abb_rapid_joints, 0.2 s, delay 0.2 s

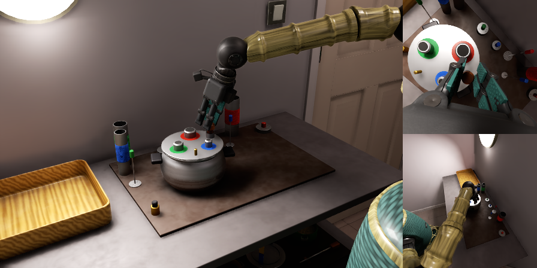R joints 143 32 51 103 119 61 39, 758 -92 191, 34 11 -94, 29 -96 -1, 26. Torso joints 403. Base. Camera -68 653 702, 67 -59 -45, -66 -75 -2
MoveAbsJ [143.0,31.8,51.1,103.3,118.7,61.3,39.4], vmax, fine, tool0;
g_MoveTo 26.3;
Set_torso [402.9];
Set_base [0.0,0.0,0.0];

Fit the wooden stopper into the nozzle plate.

MoveAbsJ [142.8,31.8,50.9,103.6,118.5,60.9,39.6], vmax, fine, tool0;
g_MoveTo 0.0;
